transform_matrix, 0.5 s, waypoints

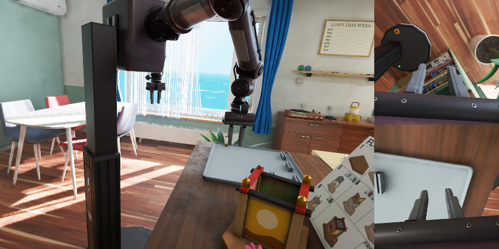R 257 -426 165, 0 0 -100, -78 63 0, 29. L 299 235 217, 0 0 -100, 100 1 0, 36. Base. Camera -391 -898 422, 63 74 -25, 77 -63 7
right matrix: -0.626 -0.780 -0.003 0.257 -0.780 0.626 0.003 -0.426 -0.001 0.004 -1.000 0.165; gripper: 0.029
left matrix: -0.007 1.000 0.004 0.299 1.000 0.007 0.000 0.235 0.000 0.004 -1.000 0.217; gripper: 0.036
base: 0.000 0.000 0.000

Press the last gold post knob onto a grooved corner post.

right matrix: -0.719 -0.695 0.001 0.400 -0.695 0.719 0.003 -0.292 -0.002 0.002 -1.000 0.126
left matrix: -0.008 1.000 0.003 0.299 1.000 0.008 -0.001 0.236 -0.001 0.003 -1.000 0.217
